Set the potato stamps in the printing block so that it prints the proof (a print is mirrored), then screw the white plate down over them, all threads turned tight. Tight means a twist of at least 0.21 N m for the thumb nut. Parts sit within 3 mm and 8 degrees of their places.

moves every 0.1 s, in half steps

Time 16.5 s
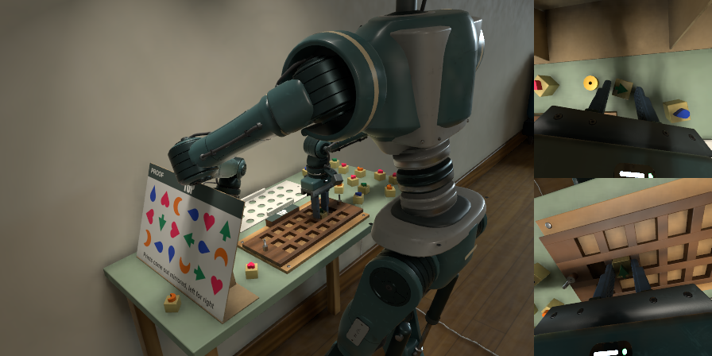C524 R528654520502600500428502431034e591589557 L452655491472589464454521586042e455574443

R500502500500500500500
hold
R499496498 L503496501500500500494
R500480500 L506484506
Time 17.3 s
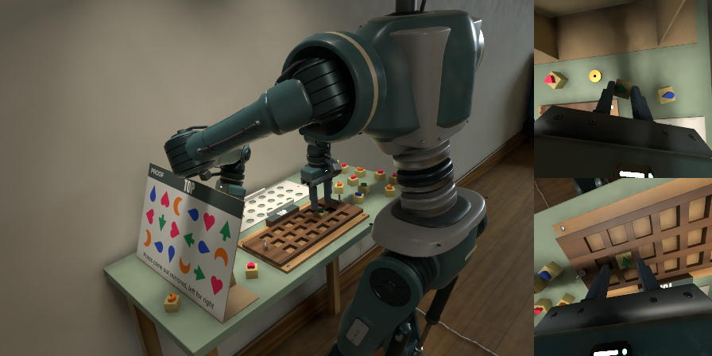C524 R529645521502600500421501438046e592586560 L456643496469589467459519589029e453569445

R537484530500536500500 L527416537508534504500e486458509
R543496534500538500500 L528418535509536503500e487460504
R544500536500538500500 L530420532511536501500
R545502533500538500500 L530426528512536498500
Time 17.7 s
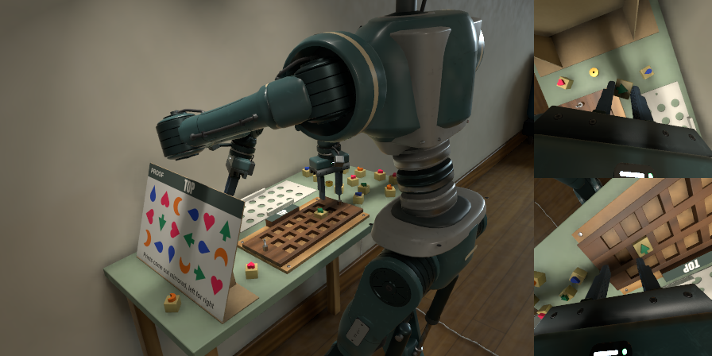C524 R537643528501600500407501462046e603584562 L462625503461590483483511598029e450560446

R545500533500538500500 L531434523511534496500
R544500536502540499500 L532440521513534496500
R544500536502540499500 L535444516513534494500
R544502536500538500500 L540448514511534490500
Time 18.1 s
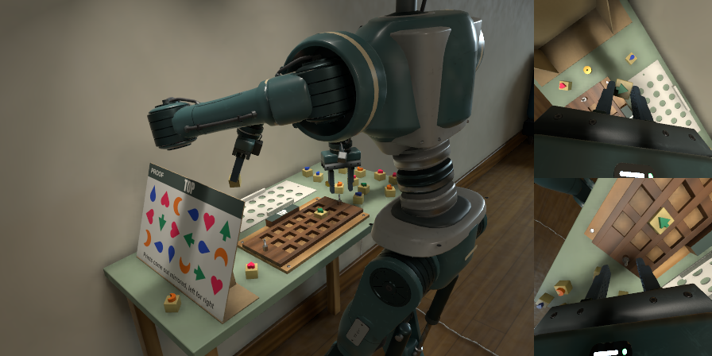C524 R547643536501600501400501491046e616581563 L469611508462592502509502600029e448554444

R546500535500538500500 L547448514509534489500
R546500535500538500500 L562446515503534491500
R543502534500538500500 L578446518498532494500
R540510531499538498500 L589458521492526501500e526470571
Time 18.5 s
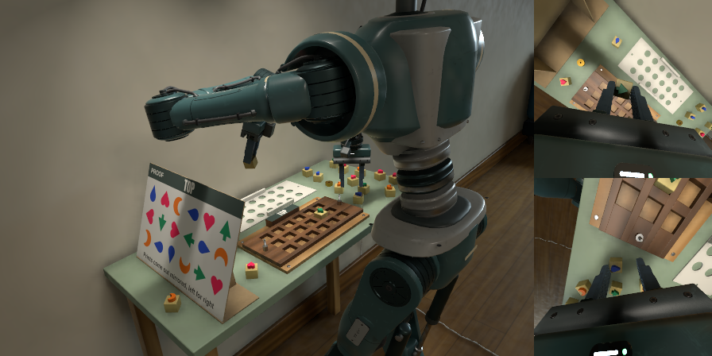C524 R557643543501600501402501520046e628576563 L482600511470594514533497594029e448549447

R532518525499534498500 L591480520488520508500e541458592
R520524516500526500500 L583514516488520515500e552474592
R509524508502516499500 L575546511494520519500e555486583
R503516503502508499500 L561572499497520516500e546504561
